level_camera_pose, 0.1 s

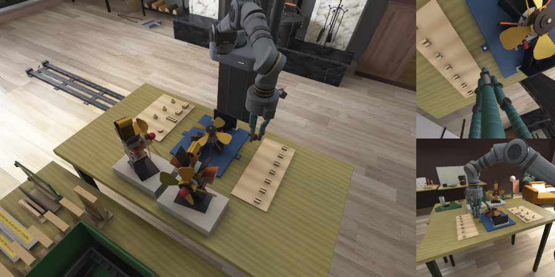R 179 654 631, 0 100 0, -95 0 30, 22. Base. Camera 745, 1 73 69, 100 -1 0
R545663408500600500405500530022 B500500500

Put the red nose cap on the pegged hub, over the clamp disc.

R532659410500600500405500530010
